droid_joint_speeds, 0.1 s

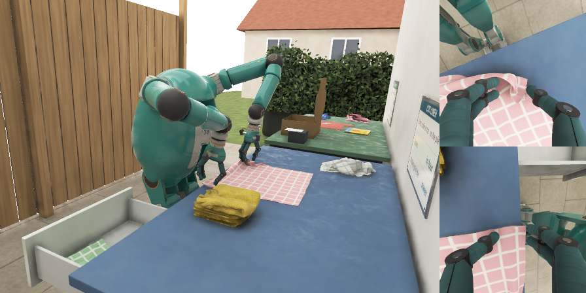R joints 82 64 -90 136 84 -73 -91, 245 -171 853, -20 0 -98, -98 2 20, 44, tips 0 -31 145, 12 30 147, -12 30 147. L joints 119 50 -128 132 -91 43 161, 289 151 861, -8 2 -100, 40 92 -2, 45, tips 0 31 146, 12 -30 147, -12 -30 147. Torso joints 477. Base. Camera 780 -1163 1290, -43 86 -26, 89 46 4

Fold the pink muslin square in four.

[0.07, 0.04, 0.06, 0.02, 0.08, -0.04, -0.01, 0.65, 0.000, 0.000, 0.000, 0.000, 0.000, 0.000, 0.000, 0.000, 0.000, 0.08, 0.12, 0.00, 0.08, 0.01, 0.02, -0.17, 0.65, 0.000, 0.000, 0.000, 0.000, 0.000, 0.000, 0.000, 0.000, 0.000, 0.000, 0.000, 0.000, 0.00]
